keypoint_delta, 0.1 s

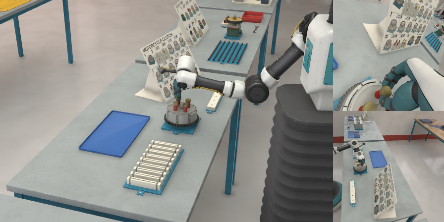R 61 925 1892, -1 100 0, -10 0 99, 17, tips 15 29 124, 23 60 125, 7 62 126, -10 41 57, -22 41 52. Base. Camera 1054, 0 47 88, 100 -1 0

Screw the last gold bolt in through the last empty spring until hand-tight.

R500500499490500516515500483t502520493i498490496m498486494r499500499l500500500 B500500500
